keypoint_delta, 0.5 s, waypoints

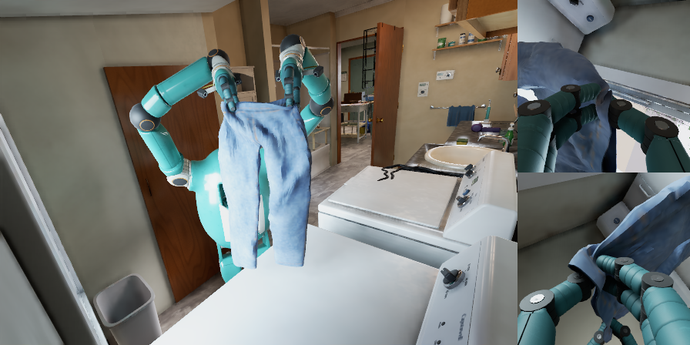R -70 45 621, 20 57 -80, 12 79 60, 0, tips 0 -10 146, 12 1 147, -12 3 148. L 71 47 592, -17 61 -77, -14 -79 -60, 0, tips 0 3 145, 12 -11 146, -12 -10 146. Base. Camera 598, -4 34 94, 99 11 0

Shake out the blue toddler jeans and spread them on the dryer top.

R496499501499500499499500499t500527484i500479488m500477487 L507501498503501501503501501t500475484i500518491m500518491 B500500500
